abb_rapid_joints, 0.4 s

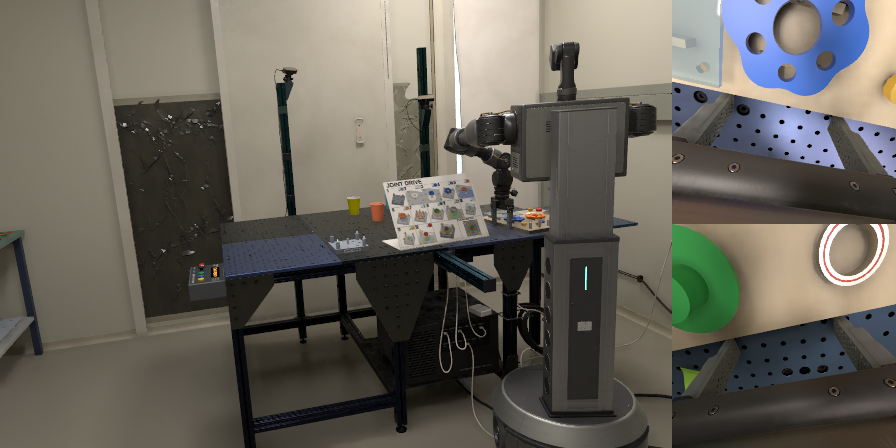R joints 83 7 -124 47 -60 16 22, 647 -208 19, 1 -3 -100, 91 41 0, 101. L joints 83 15 -114 92 -65 -8 -79, 491 135 19, 0 2 -100, -91 -41 0, 102. Torso joints 781. Base. Camera -1976 652 574, 97 10 -20, 8 -99 -7
T_ROB_R: MoveAbsJ [83.3,7.3,-123.9,46.8,-59.9,16.1,21.8], vmax, fine, tool0;
T_ROB_R: g_MoveTo 101.3;
T_ROB_L: MoveAbsJ [82.9,15.1,-114.2,92.2,-65.4,-7.8,-78.7], vmax, fine, tool0;
T_ROB_L: g_MoveTo 101.5;
Set_torso [781.1];
Set_base [0.0,0.0,0.0];

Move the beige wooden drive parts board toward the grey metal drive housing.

T_ROB_R: MoveAbsJ [82.9,7.8,-122.8,48.1,-59.2,15.4,22.4], vmax, fine, tool0;
T_ROB_L: MoveAbsJ [82.4,14.3,-113.9,90.5,-64.7,-7.5,-79.5], vmax, fine, tool0;
